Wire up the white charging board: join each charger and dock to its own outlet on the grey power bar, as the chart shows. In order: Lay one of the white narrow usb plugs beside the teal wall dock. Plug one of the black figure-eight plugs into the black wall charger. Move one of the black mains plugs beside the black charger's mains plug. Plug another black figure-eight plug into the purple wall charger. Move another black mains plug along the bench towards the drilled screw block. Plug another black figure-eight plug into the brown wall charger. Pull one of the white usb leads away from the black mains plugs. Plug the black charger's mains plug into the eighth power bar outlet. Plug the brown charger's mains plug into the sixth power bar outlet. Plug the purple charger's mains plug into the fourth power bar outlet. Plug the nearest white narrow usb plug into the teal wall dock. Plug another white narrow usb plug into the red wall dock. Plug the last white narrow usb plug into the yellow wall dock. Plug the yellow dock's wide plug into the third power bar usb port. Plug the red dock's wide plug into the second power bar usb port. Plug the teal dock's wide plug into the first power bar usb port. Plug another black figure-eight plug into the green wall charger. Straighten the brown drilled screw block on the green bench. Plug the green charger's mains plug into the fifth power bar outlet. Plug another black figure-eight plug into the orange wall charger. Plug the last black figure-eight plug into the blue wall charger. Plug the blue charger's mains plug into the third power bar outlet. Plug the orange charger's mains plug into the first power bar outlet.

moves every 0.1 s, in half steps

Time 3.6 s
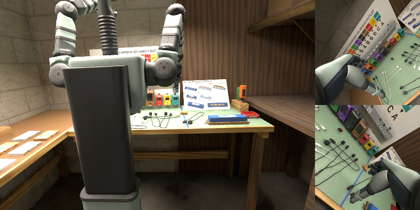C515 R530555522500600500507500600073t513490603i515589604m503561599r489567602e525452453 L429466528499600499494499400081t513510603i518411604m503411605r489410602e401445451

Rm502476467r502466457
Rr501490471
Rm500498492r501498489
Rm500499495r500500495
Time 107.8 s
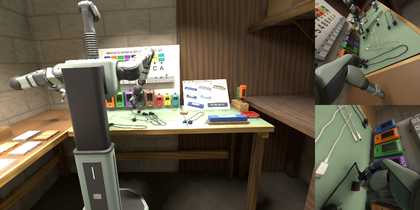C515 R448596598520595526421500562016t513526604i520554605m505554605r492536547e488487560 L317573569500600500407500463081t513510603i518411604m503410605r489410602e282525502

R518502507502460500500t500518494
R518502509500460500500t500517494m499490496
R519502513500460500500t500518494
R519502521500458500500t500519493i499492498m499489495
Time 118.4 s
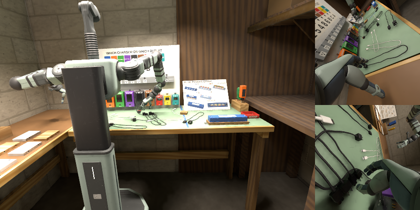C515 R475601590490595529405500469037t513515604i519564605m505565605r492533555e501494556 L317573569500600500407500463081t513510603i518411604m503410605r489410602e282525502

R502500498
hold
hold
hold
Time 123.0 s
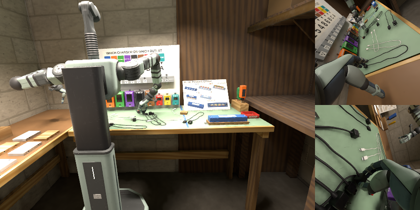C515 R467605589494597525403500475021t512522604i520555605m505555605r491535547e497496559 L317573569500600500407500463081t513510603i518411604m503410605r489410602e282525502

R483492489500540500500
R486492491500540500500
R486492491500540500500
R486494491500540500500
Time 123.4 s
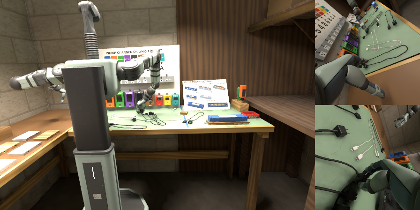C515 R463604587503597525400500508021t512522604i520555605m505555605r491536547e499493557 L317573569500600500407500463081t513510603i518411604m503410605r489410602e282525502

R486494491502540500500
R485494489502540500500
R485494489500540500500
R486494491500540500500
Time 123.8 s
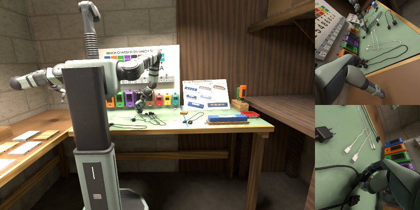C515 R460603586510597524407500536021t512522604i520555605m505555605r491536547e499491556 L317573569500600500407500463081t513510603i518411604m503410605r489410602e282525502

R486496493500540500500
R488496491500540500500
R488496491500540500500
R488496491500540500500
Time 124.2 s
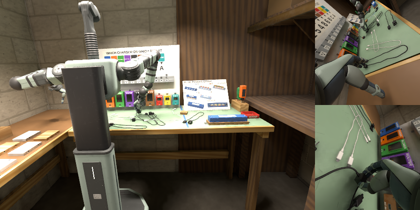C515 R458602584516597521419501559021t512522604i520555605m505555605r491536547e497491557 L317573569500600500407500463081t513510603i518411604m503410605r489410602e282525502

R488496491500540500500e475502513
R485496489500540500500
R487498489500540500500
R488498491500540500500
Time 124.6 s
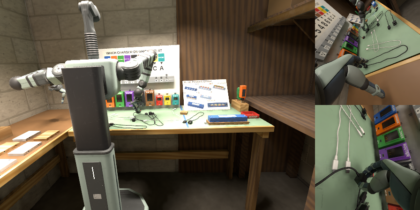C515 R455602582522597515442501582021t512522604i520555605m505555605r491536547e490490561 L317573569500600500407500463081t513510603i518411604m503410605r489410602e282525502

R488498491500542500500
R488498491500542500500
R488498491500542500500t502513497i500493498m500494498r500501500
R490496493500542500500t503514497
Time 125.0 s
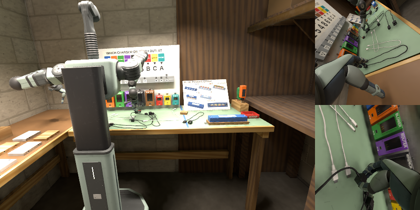C515 R452601581525597508468500595021t512522604i520555605m505555605r491536547e472490566 L317573569500600500407500463081t513510603i518411604m503410605r489410602e282525502

R492498492500542500500t503515496i499492498
R492498492500542498500
R492498492500542498500m499493498
R492498492502542498500
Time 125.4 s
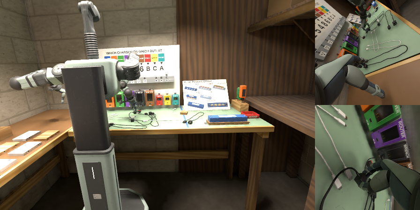C515 R449601579526597500497500600020t512522604i520555605m505555605r491537547e456494567 L317573569500600500407500463081t513510603i518411604m503410605r489410602e282525502

R491498490502542500500t502512497i499493498m500494498
R489498491500542500500t502510498i499494499m500496499
R491498490500540500500m500496498
R492500492500540500500
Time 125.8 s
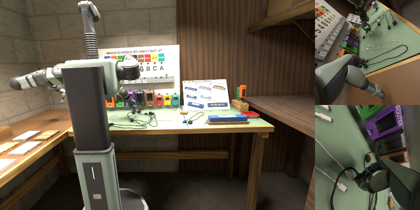C515 R447601578525597493526500597021t513522604i520555606m505555605r491537547e447496566 L317573569500600500407500463081t513510603i518411604m503410605r489410602e282525502

R492498492500540500500
R491498490500542500500
R491498490500540500500e490514501
R491498490500540500500
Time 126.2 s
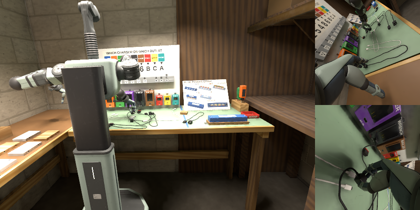C515 R445600576522597486553500585021t513522604i520555606m505555605r491537547e444497566 L317573569500600500407500463081t513510603i518411604m503410605r489410602e282525502

R491498490500540500500e484506497
R493500490500540500500e474498491
R493498490500540500500
R493498490500540500500
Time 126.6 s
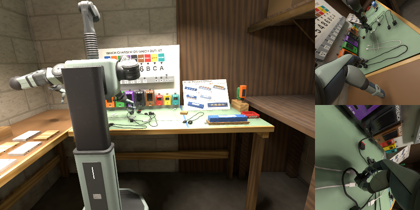C515 R443600574517597481575500566021t513522604i520555606m505555605r491537547e440498565 L317573569500600500407500463081t513510603i518411604m503410605r489410602e282525502

R493498490500540500500e488504497
R493498490500540500500e484500495
R494498492500540500500e488504497
R493498490500540500500t500511497m500496499
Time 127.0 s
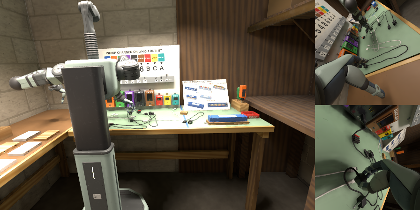C515 R441600573511597477591500542021t513522604i520555606m505555605r491537547e439498565 L317573569500600500407500463081t513510603i518411604m503410605r489410602e282525502

R495498488500540500500
R495498488500540500500
R495500490500540500500e498504500
R495500488500540500500e498502500
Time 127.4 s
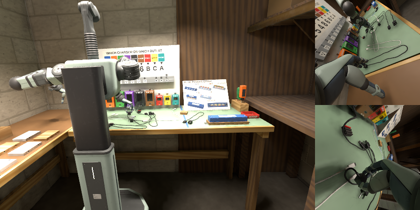C515 R439600571504597474599500514021t512522604i520555606m505555605r491537547e440500565 L317573569500600500407500463081t513510603i518411604m503410605r489410602e282525502

R495498488500540500500e508504504
R497498488500540500500e516510507
R497498488500542500500e514506505
R497500488500542500500e512498503
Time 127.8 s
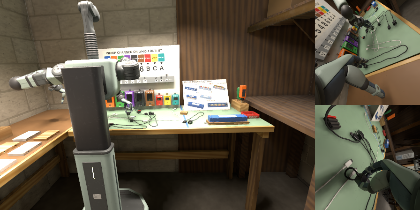C515 R438600569498597474599499488021t512522604i520555606m505555605r491537547e442501566 L317573569500600500407500463081t513510603i518411604m503410605r489410602e282525502

R497500488500540500500e512500503
R497498486500540500500e522508507
R497498484500540500500t502510498i499494498
R499500486500540500500
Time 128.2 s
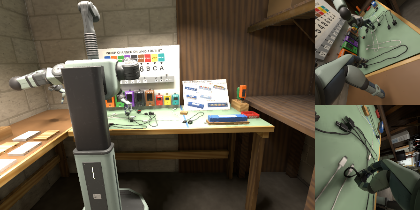C515 R436600566489597477590499456021t512522604i520555606m505555605r491537547e447502568 L317573569500600500407500463081t513510603i518411604m503410605r489410602e282525502

R501500488500540500500e536506508
R499500486500540502500e532500504
R499500484500540500500
R499500484500540500500
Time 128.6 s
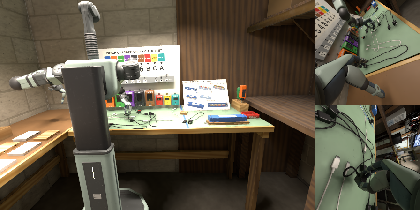C515 R436600564483597481574500433021t512522604i519555606m505555605r491537547e455503569 L317573569500600500407500463081t513510603i518411604m503410605r489410602e282525502

R499500484500540500500
R499502486500540502500
R499504486500540502500
R499504484500540500500
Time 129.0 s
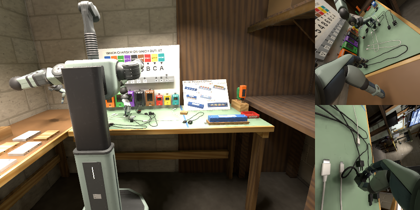C515 R435601562478597486554500416021t512521604i519555606m505555605r491537547e467506570 L317573569500600500407500463081t513510603i518411604m503410605r489410602e282525502

R499506484500540500500
R497508484500542500500e560534491
R497512484500542500500e560538489
R499518486500540500500
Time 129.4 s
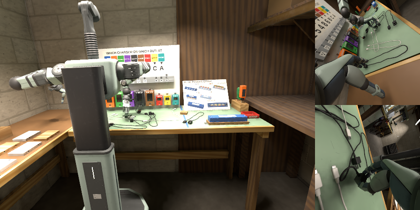C515 R434603559476597494524500403021t512521604i519555606m505555605r491537547e479513568 L317573569500600500407500463081t513510603i518411604m503410605r489410602e282525502

R499524486500536502500
R499528488500526502500
R500528492500516500500
R500516496500508500500
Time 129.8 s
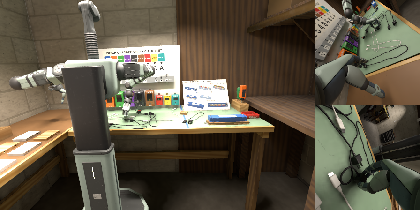C515 R434609557475597499504500400021t512521604i519555606m505555605r491537547e486519566 L317573569500600500407500463081t513510603i518411604m503410605r489410602e282525502

hold
R502500498
hold
Rt501508498i500496499m500497499
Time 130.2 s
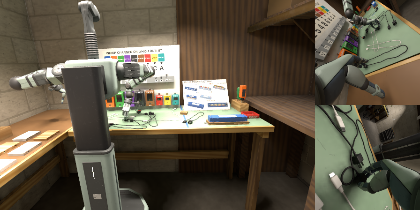C515 R434609557474597499503500400021t512521604i519555606m505555605r491537547e486520566 L317573569500600500407500463081t513510603i518411604m503410605r489410602e282525502

Rt500503500i500499500m500499500
Rt500499500i500501500m500501500
hold
Rt500499500i500501500m500501500
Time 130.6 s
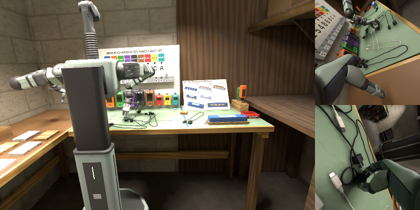C515 R434609557474597499503500400024t512520605i520556606m505556605r491537547e486520566 L317573569500600500407500463081t513510603i518411604m503410605r489410602e282525502

Ri500501500m500501500
Rt500497500i500503500m500503500
Rt501494500i500508500m500507500r500499502
Rt501492500i500510500m500509500r500498505
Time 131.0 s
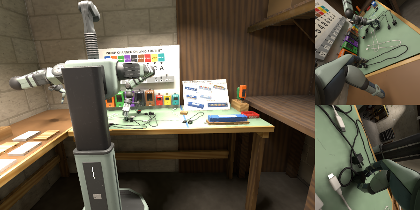C515 R434609557474597499503500400029t512517605i520559606m505559605r491536547e486520566 L317573569500600500407500463081t513510603i518411604m503410605r489410602e282525502

Rt501495500r501498505
Rr501498506
hold
hold
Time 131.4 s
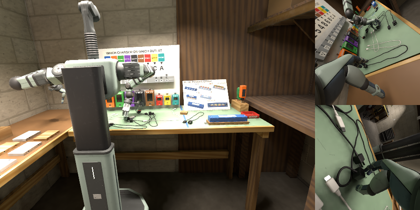C515 R434609557474597499503500400041t513512605i520567606m505566605r492534554e486520566 L317573569500600500407500463081t513510603i518411604m503410605r489410602e282525502

Rr500500501
hold
Rr500500501
R502496498
R502488498
R502476498
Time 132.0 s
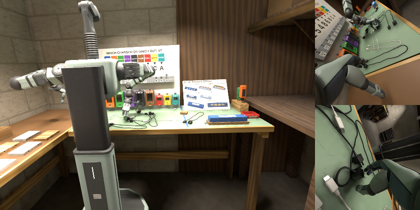C515 R434608557474597499503500400042t513512605i520567606m505566605r492533556e487519566 L317573569500600500407500463081t513510603i518411604m503410605r489410602e282525502

R502460498
R502448498
R502442498
R502446498
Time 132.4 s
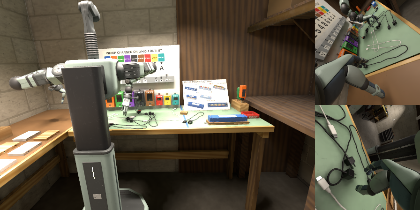C515 R434599557474597499503500400042t513512605i520567606m505566605r492533556e489513565 L317573569500600500407500463081t513510603i518411604m503410605r489410602e282525502

R502464498
hold
hold
hold
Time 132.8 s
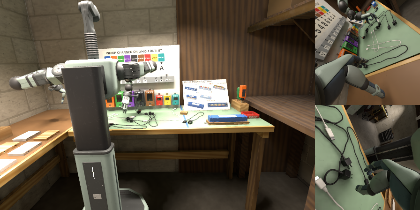C515 R434594557474597499503500400042t513512605i520567606m505566605r492533556e490510564 L317573569500600500407500463081t513510603i518411604m503410605r489410602e282525502

hold
R510496499500484500500t500502500i500498500m500498500
R516492503500468500500t500501500i500499500m500499500
R520490507502460500500t501512498i500494499m500494499r500500499
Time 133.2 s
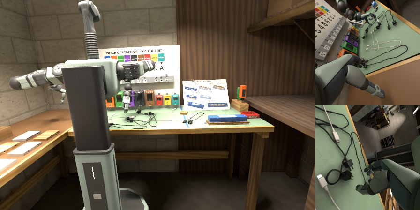C515 R436593558475597495517500402040t513513605i520566606m505565605r492533556e487508565 L317573569500600500407500463081t513510603i518411604m503410605r489410602e282525502

R520492507502458500500t500501500i500498500m500498500r499500500
R522492507500458500500t500504500i500497500m500498500
R522492507500460500500t499498500
R522492507500460500500e448466505
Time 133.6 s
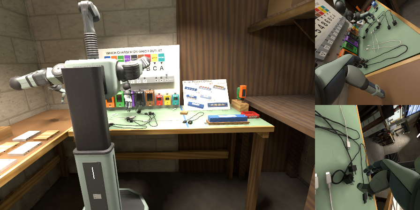C515 R440592560477597488545500411032t513517604i520562606m505562605r491533555e478502567 L317573569500600500407500463081t513510603i518411604m503410605r489410602e282525502

R520492507500460500500t500499500r501500500e448466503
R520492507500460500500e450470501
R520492509500460500500e454474498
R520492509500458500500
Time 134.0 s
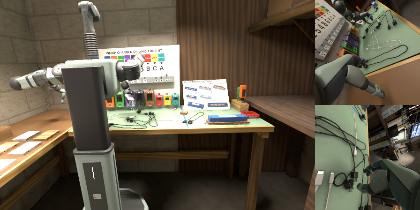C515 R443590561480596482566500425033t513517604i520562606m505562605r492534555e468495567 L317573569500600500407500463081t513510603i518411604m503410605r489410602e282525502

R520492509500458500500
R520494507500460500500
R522494507500460500500
R520494509500460500500
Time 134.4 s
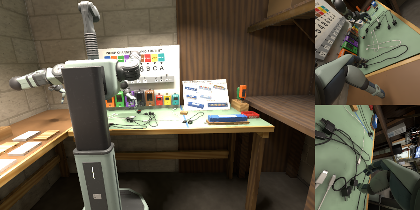C515 R447589563486596477585500448033t513516604i520562606m505562605r492534555e461491566 L317573569500600500407500463081t513510603i518411604m503410605r489410602e282525502

R521494511500460500500
R520494509500460500500
R518496509500460502500
R519496511500460500500
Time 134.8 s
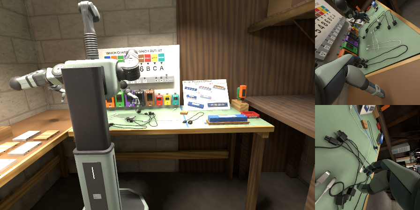C515 R452588566494596474598500478033t513517604i520562606m505562605r492534555e456487565 L317573569500600500407500463081t513510603i518411604m503410605r489410602e282525502

R521496511500460500500
R521496513500460500500
R519496513500460500500
R519496513500460500500
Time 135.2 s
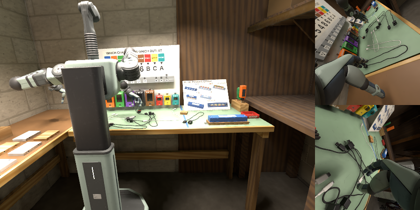C515 R456587569502596472600500507033t513517604i520562606m505562605r492534555e452484563 L317573569500600500407500463081t513510603i518411604m503410605r489410602e282525502

R519496513500460500500
R521498513500460500500
R521500515500460502500
R519500515502460502500
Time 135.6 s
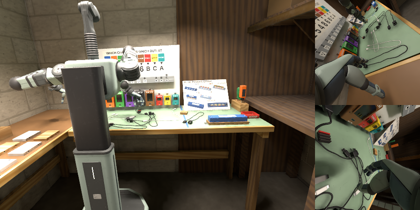C515 R460587572510596474594500535033t513517604i520562606m505562605r492534555e451482562 L317573569500600500407500463081t513510603i518411604m503410605r489410602e282525502

R519500517502460500500
R519502517500460500500
R519502519500460500500
R519504521500460500500
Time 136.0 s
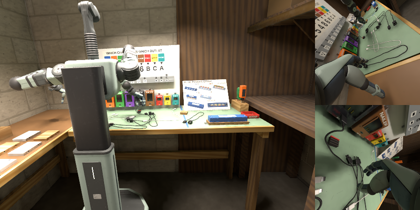C515 R464588577517596478579500561033t513517604i520562606m505562605r492534555e451480561 L317573569500600500407500463081t513510603i518411604m503410605r489410602e282525502

R519506523500460500500e514502503
R519506525500460500500e520502505
R519508527500460500500
R520512529502460500500
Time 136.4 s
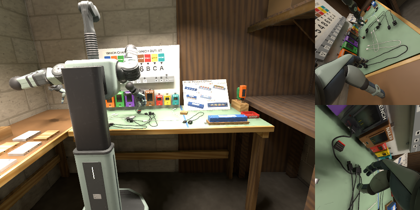C515 R467589582523596483561500579033t513517604i520562606m505562605r492534555e455480562 L317573569500600500407500463081t513510603i518411604m503410605r489410602e282525502

R518514531502460500500
R518514533500460500500
R518512533500460500500
R517512527500460500500
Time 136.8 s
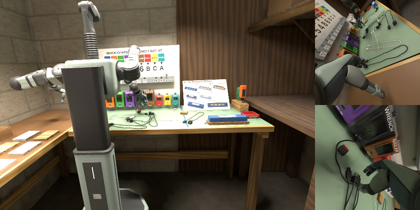C515 R471592590527596491533500594033t513517604i520562606m505562605r492534555e461481562 L317573569500600500407500463081t513510603i518411604m503410605r489410602e282525502

R515510523502460500500
R515508521502460502500
R513508519500460502500
R513506517500460500500
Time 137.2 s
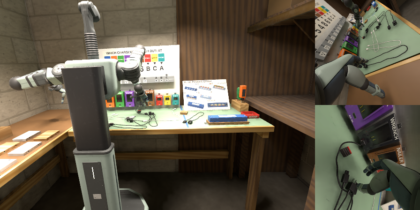C515 R473594595528596498508500600033t513517604i520562606m505562605r492534555e471481562 L317573569500600500407500463081t513510603i518411604m503410605r489410602e282525502

R513504515500460500500
R513504511500460500500
R510504507500458500500
R510502505502458500500
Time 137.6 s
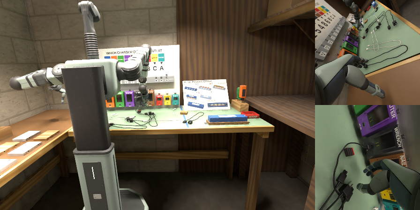C515 R475595598529596506479500598033t513517604i520562606m505562605r492534555e482481559 L317573569500600500407500463081t513510603i518411604m503410605r489410602e282525502

R510502503502460500500
R510500501502460500500
R508500500500458500500e553512481
R508500500500458500500e553514481
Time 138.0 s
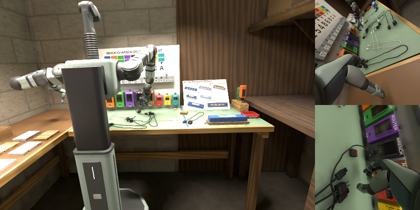C515 R477596599525596515449500586033t513517604i520562606m505562605r492534555e492482556 L317573569500600500407500463081t513510603i518411604m503410605r489410602e282525502

R508500498500458500500
R508498494500458500500
R508498492500460500500
R506496492502460500500
